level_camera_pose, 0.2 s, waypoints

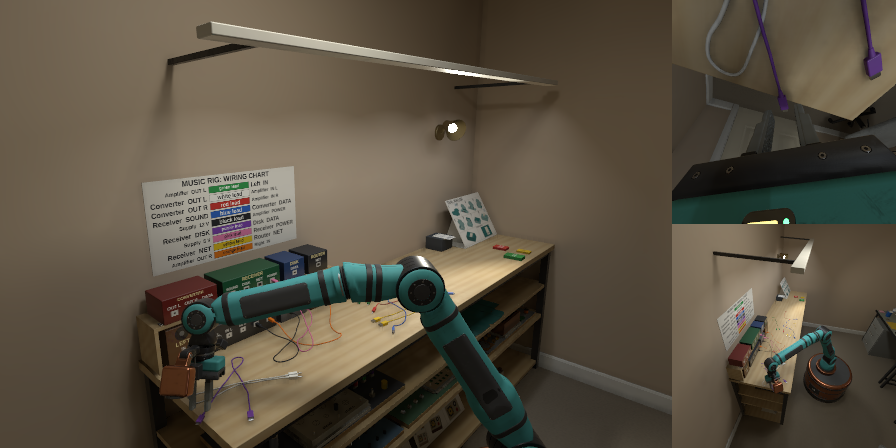R -353 692 930, -4 97 -25, 99 0 -14, 29. Camera 733, 0 24 97, 100 1 0
R412673483496597475599500486029

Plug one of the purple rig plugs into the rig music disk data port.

R412678483497597475599500486029
